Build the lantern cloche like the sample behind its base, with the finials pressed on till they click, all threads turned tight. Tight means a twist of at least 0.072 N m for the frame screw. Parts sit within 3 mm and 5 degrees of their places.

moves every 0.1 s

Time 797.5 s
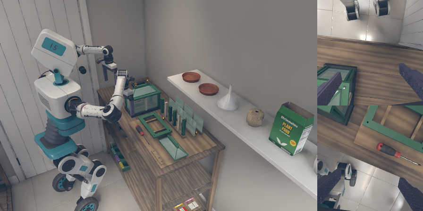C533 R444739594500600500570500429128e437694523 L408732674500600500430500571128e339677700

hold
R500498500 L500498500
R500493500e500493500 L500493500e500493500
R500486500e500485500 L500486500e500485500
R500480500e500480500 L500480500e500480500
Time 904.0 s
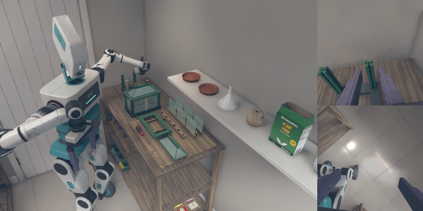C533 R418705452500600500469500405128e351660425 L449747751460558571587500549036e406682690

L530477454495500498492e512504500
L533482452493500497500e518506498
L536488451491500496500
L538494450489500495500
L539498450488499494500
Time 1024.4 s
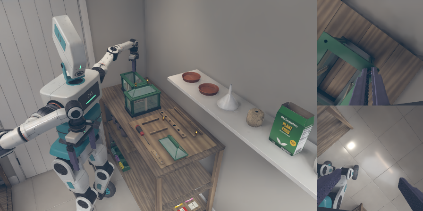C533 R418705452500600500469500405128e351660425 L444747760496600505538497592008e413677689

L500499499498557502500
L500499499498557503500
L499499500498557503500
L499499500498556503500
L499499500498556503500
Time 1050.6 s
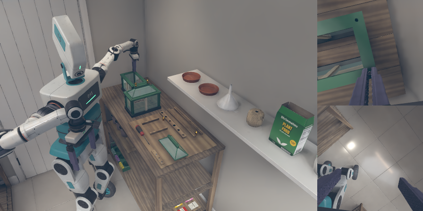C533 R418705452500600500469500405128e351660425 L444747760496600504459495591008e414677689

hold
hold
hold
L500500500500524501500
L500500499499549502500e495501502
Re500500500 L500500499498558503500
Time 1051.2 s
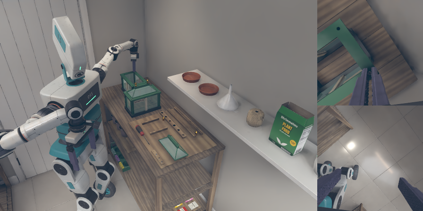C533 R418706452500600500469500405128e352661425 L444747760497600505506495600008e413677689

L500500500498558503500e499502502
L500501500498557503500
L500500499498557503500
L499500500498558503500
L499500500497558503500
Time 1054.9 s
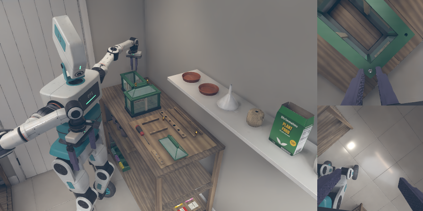C533 R418705452500600500469500405128e351660425 L444743759496600504401495515025e413677689

L505481484500496500500e477490504
L507484474500493500500e467488503
L507486469499492501500
L509485460498490501500
L512483450498487501500
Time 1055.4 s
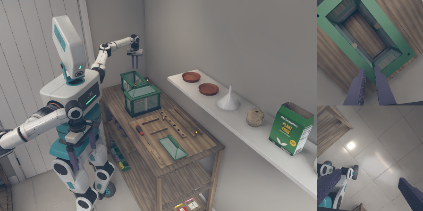C533 R418705452500600500469500405128e351660425 L448734745494600504400494502020e399670689

L513482444498485501500
L514482442498485500500e484492498
L515482442498485501500e490495498
L515482443498485501500e497492498
L515482443498485501500e501485496
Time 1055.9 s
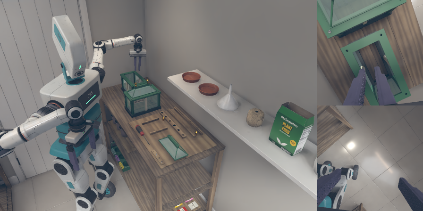C533 R418705452500600500469500405128e351660425 L456723714492600501404492474020e391664688

L514482442497485501500e504482495
L515484441497485501500e506480494
L515488441498486500500
L515493440498486500500
L515497440498486500500
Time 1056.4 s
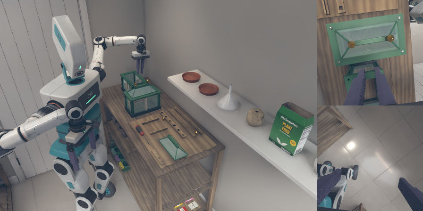C533 R418705452500600500469500405128e351660425 L463716683491600497414491449020e395656685

L515503440498486500500
L515508439499487500500
L515514440499488500500
L514519441499488499500
L513523443499488499500
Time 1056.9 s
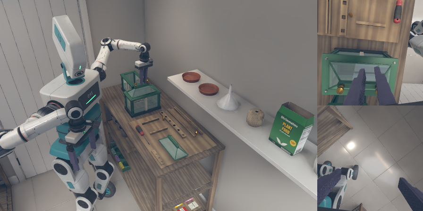C533 R418705452500600500469500405128e351660425 L471721651492600496429492430020e409659686

L512525444499489499500e545542501
L511525448499490499500e550563498
L511522454500491499500
L510520457500492499500e546565479
L510522453500491499500e541544474
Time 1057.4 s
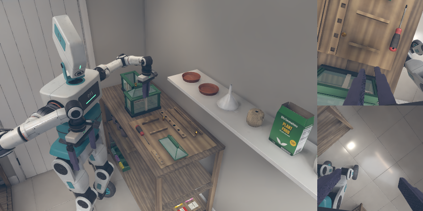C533 R418705452500600500469500405128e351660425 L477733624495600495442493419020e435691681

L511524447501490499500e541526470
L511525445501490499500e539514468
L511526445500489499500e535508467
L511526445500489499500e533510463
L511526446500490499500e531510459
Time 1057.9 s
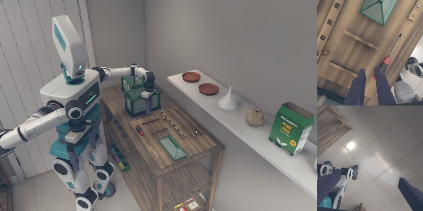C533 R418705452500600500469500405128e351660425 L484747595497600497459496409020e457701663

L511526446500490499500e527513457
L511526446500489499500e523516454
L511527445500489499500
L512527445500489499500
L511527446500489499500
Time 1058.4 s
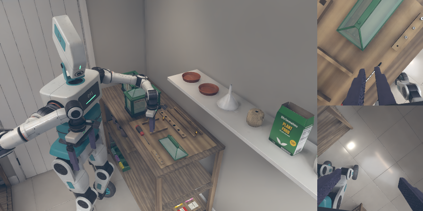C533 R418705452500600500469500405128e351660425 L490761565498600499478499402020e469708636

L511527446500490499500
L511526447500490499500
L510525451500490499500
L508520462499492499500
L506513475499495499500
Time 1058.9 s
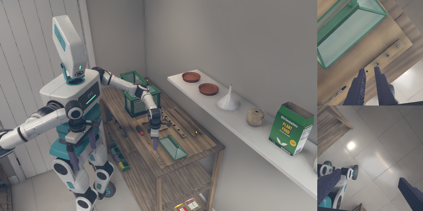C533 R418705451500600500469500405128e351660425 L496774538500600501495501400020e471713609

L503507488499497500500
hold
hold
hold
hold
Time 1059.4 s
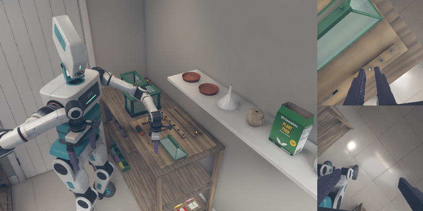C533 R418705452500600500469500405128e351660425 L497776535500600500498500400020e471713606

L500504500
L500508500
L500512500
L500514499
L500512499
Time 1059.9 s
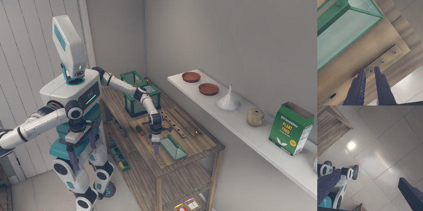C533 R418705452500600500469500405128e351660425 L497780535500600500498500400020e470715605

L500508500500500499480
L500505500
hold
hold
hold
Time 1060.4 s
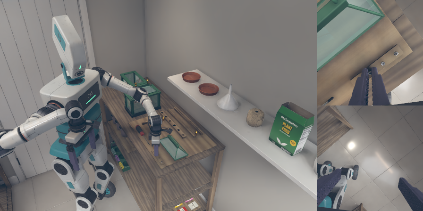C533 R418705452500600500469500405128e351660425 L497783535501600500498500400008e470716605

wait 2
L500496500
L500490501
L500482502
L497477507500499501500
L490474525500495503500
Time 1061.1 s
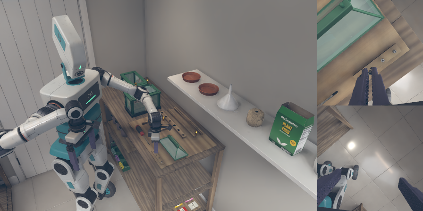C533 R418705452500600500469500405128e351660425 L496776536501600500498500400008e471713607

L482473543500490504500
L478473551500489504500
L478474553500489505500e498487553
L478474553501489506500e497475555
L477473552501488506500e492475553
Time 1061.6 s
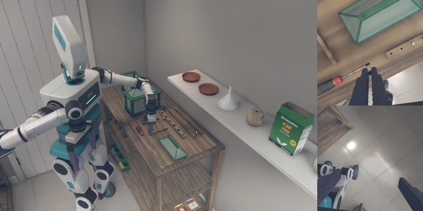C533 R418705452500600500469500405128e351660425 L485761562495600498518499402008e470707635

L477474552500488506500e485481551
L477474553500489505500
L477474553501489505500
L478474552501488506500
L478474552500488506500
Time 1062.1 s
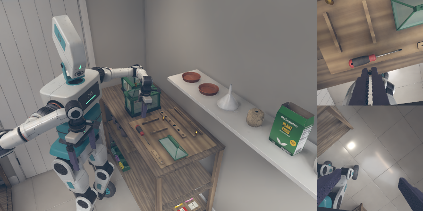C533 R418705452500600500469500405128e351660425 L473746590487599496539501408008e458697662

L478473552500489505500
L477473552500489505500
L478473552500488505500
L478475553500488505500
L478477553501489504500
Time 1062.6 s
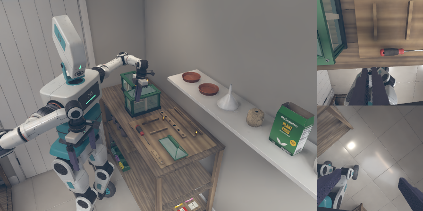C533 R418705452500600500469500405128e351660425 L460732619481598491558504419008e430683684

L479480554501488503500
L479484556501488503500
L479489557502488502500
L480494557502488500500e439474496
L481500558503488499500e443477491
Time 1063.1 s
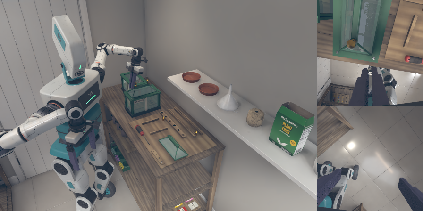C533 R418705452500600500469500405128e351660425 L448725649480597488575507434008e394667689

L481504559504488498500e451486489
L482507559504488498500e458495490
L483511558504488497500
L484513558505488497500
L483513559505488497500
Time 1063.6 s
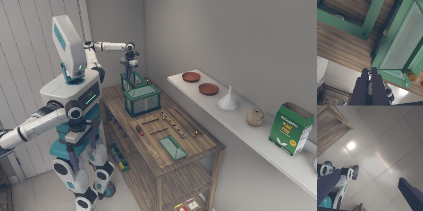C533 R418705452500600500469500405128e351660425 L438729681487599489588507454008e372663683

L483513559504488497500e483504494
L484513559504488497500e489507497
L484513559505488497500e494507499
L484513559505488497500e497506500
L484512559505488497500e503506503
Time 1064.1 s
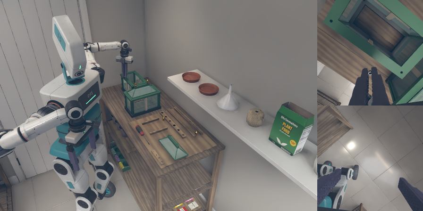C533 R418705452500600500469500405128e351660425 L428736713495600493597504476008e366666681

L484512558505488498500e506510505
L485513557504488498500
L487512554504489498500
L490509543504492498500
L494506528503494499500
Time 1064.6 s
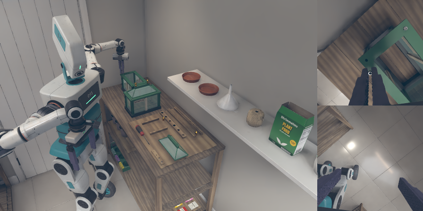C533 R418705452500600500469500405128e351660425 L419742742500600498600500496008e372671684

L498503514
hold
hold
L501500500
hold
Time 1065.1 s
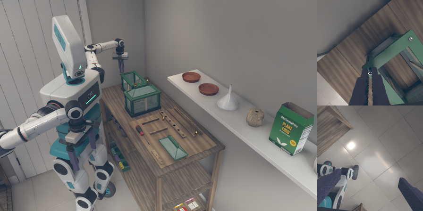C533 R418705452500600500469500405128e351660425 L418743745500600500600500499008e373672685

L501501500
L501502501499500499500
L500503501
L500504501498500499500
L500505501
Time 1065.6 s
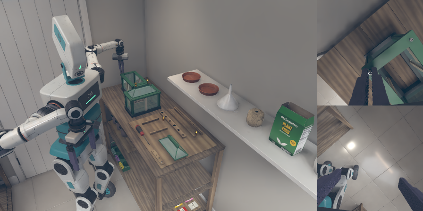C533 R418705452500600500469500405128e351660425 L418745746501600497600499499008e374673685

L500506501
L500506500
L500505500
L500504500
hold
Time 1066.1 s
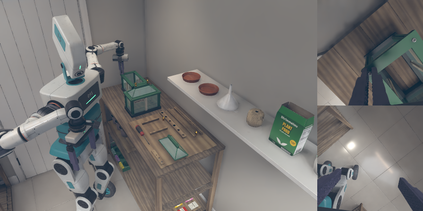C533 R418705452500600500469500405128e351660425 L418747746501600497600499499008e375674686

L500501500
hold
hold
L500501500500523500500
L500501500500547499500e501505501
L500501500500556498500
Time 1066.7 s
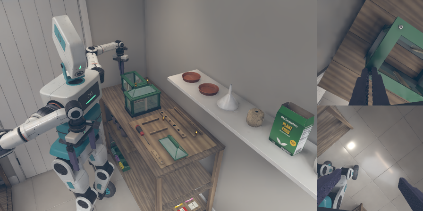C533 R418705452500600500469500405128e351660425 L418747746501600497590498456008e375675686

L499501500501557498500
L499501500501558498500e497507500
L499501500500558499500
L499501501500557499500
L499501500500556499500
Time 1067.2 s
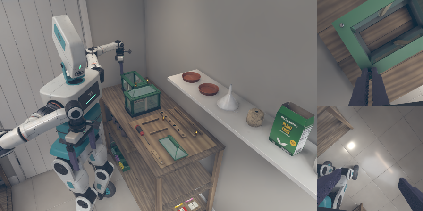C533 R418705452500600500469500405128e351660425 L418747746501600497503497400008e375677686

L499501500500556498500e500503500
L499501501500557498500
L499501501500557499500
L500501501501557499500e500505501
L500501501501557499500
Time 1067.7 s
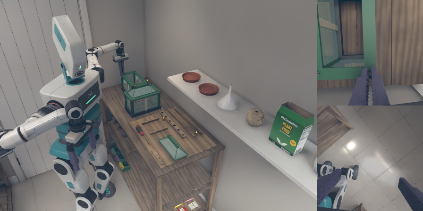C533 R418705452500600500469500405128e351660425 L418747746501600497413499450008e375679686

L500501501500557498500
L500501501500555498500
L500501501500550499510e500504499
L500501500501533499500
L500501500500514499500
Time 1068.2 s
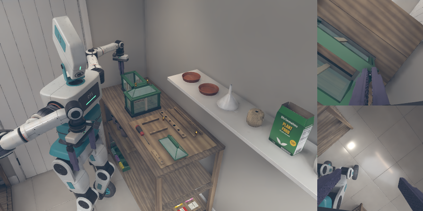C533 R418705451500600500469500405128e351661425 L418747746501600497405501530008e375680686

L500501501500503500500
hold
hold
hold
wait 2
L500500500500477500500
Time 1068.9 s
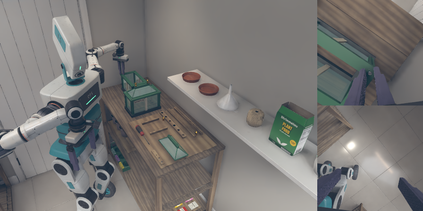C533 R418705452500600500469500405128e351660425 L418748746500600497404501526018e375680686

L500500500500454501500
L500500499499446502500e501498500
L500500499499445501500
L500500500500445501500
L499500500500445502500e500499500
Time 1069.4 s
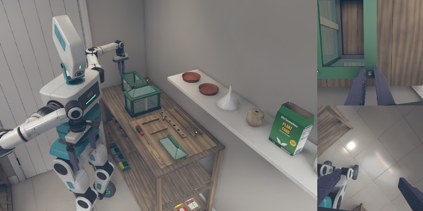C533 R418705452500600500469500405128e351660425 L418748746501600497427498431018e375678686

L500500500499445502500
L501500500499445501500
L500500500500445501500e497500499
L500500499500445501500
L500500499500444502500
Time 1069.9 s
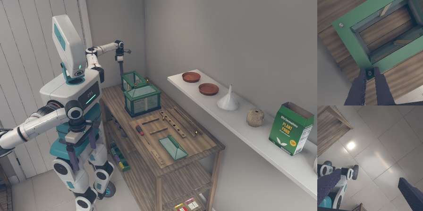C533 R418705452500600500469500405128e351660425 L418748746501600497523497403018e375678686

L500500500500444502500
L501500500500445501500e499500500
L501500500499445501500
L500500500499445501500
L500500500500446502500
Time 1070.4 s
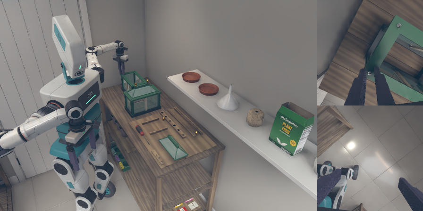C533 R418705452500600500469500405128e351660425 L418748746501600497596498471018e375676686

L500500500500447502500e500498500
L501500500500451501482
L501500500500468501500
L500500500500487500500
L500500500500497500500
